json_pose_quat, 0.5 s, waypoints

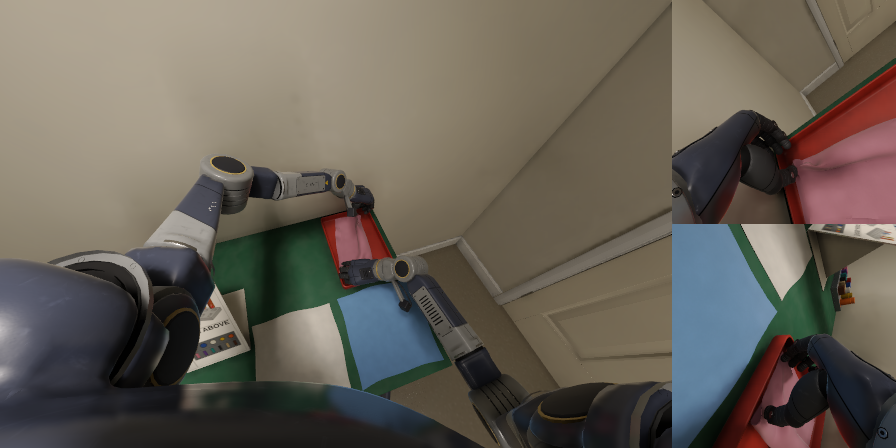R 402 2 26, 50 13 -86, -43 90 -11, 67, tips 14 6 124, 21 88 126, 4 87 125, -13 88 122, -28 88 109. L 621 31 76, 7 5 -100, -52 85 0, 24, tips 15 -27 124, 21 -67 125, 4 -67 125, -12 -67 121, -27 -69 109. Base. Head 12 56. Camera 103 15 755, 55 12 -83, 21 -98 0
{"right": {"position": [0.402, 0.002, 0.026], "rotation": [0.266, -0.226, 0.937, 0.006], "gripper": 0.067, "thumb": [0.014, 0.006, 0.124], "index": [0.021, 0.088, 0.126], "middle": [0.004, 0.087, 0.125], "ring": [-0.013, 0.088, 0.122], "little": [-0.028, 0.088, 0.109]}, "left": {"position": [0.621, 0.031, 0.076], "rotation": [0.042, -0.270, 0.962, 0.013], "gripper": 0.024, "thumb": [0.015, -0.027, 0.124], "index": [0.021, -0.067, 0.125], "middle": [0.004, -0.067, 0.125], "ring": [-0.012, -0.067, 0.121], "little": [-0.027, -0.069, 0.109]}, "base": [0.000, 0.000, 0.000], "head": [0.210, 0.977]}

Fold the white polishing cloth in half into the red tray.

{"right": {"position": [0.402, 0.000, 0.022], "rotation": [0.266, -0.228, 0.937, 0.000], "gripper": 0.066, "thumb": [0.015, 0.006, 0.124], "index": [0.023, 0.086, 0.125], "middle": [0.004, 0.088, 0.125], "little": [-0.028, 0.090, 0.109]}, "left": {"position": [0.619, 0.032, 0.085], "gripper": 0.026, "thumb": [0.015, -0.026, 0.124], "middle": [0.004, -0.068, 0.125], "ring": [-0.012, -0.068, 0.121]}}
